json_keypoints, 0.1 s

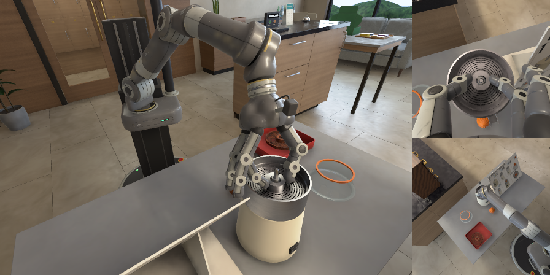R 811 280 207, 53 -3 -85, -6 -100 0, 35, tips 0 -31 175, 30 95 176, 0 27 178, -30 95 176. Camera 1097 63 536, -81 20 -55, 27 96 -6
{"arm": {"points": [747.5, 284.2, 308.0, 813.1, 307.4, 206.5, 809.7, 252.9, 206.6], "thumb": [0.0, -30.8, 175.2], "index": [30.3, 94.8, 176.2], "middle": [0.0, 27.1, 177.5], "ring": [-30.3, 94.6, 176.4]}}

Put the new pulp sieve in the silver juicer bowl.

{"arm": {"points": [748.5, 284.5, 308.4, 813.1, 300.1, 206.5, 810.6, 260.6, 206.6], "thumb": [0.0, -16.5, 170.8], "index": [30.3, 95.0, 176.1], "middle": [0.0, 5.3, 170.1], "ring": [-30.3, 94.5, 176.4]}}
